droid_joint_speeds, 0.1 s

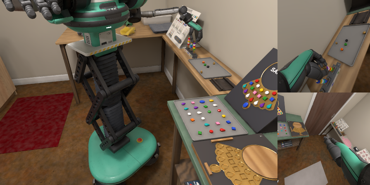R joints 66 111 -33 127 103 -76 25, 342 -378 1263, 0 0 -100, 100 0 0, 30, tips 55 104 74, 27 143 97, 5 153 102, -18 145 97, -40 123 85. L joints -49 26 66 103 70 -60 -26, 151 649 918, 0 0 -100, -92 -38 0, 10, tips 15 -34 124, 21 -58 126, 4 -60 125, -13 -58 122, -28 -60 109. Torso joints 352. Base. Camera 799 -507 1334, -62 57 -55, 70 72 -4

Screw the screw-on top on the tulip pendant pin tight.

[0.00, 0.00, 0.00, 0.00, 0.00, 0.00, 0.00, 0.69, 0.000, 0.000, 0.000, 0.000, 0.000, 0.000, 0.000, 0.000, 0.000, 0.000, 0.000, 0.000, 0.000, 0.000, 0.000, 0.00, 0.00, 0.00, 0.00, 0.00, 0.00, 0.00, 0.96, 0.000, 0.014, 0.001, 0.000, 0.000, 0.000, 0.000, 0.012, 0.000, 0.000, 0.015, 0.000, 0.000, 0.015, 0.000, 0.000, 0.000, 0.000, 0.00]
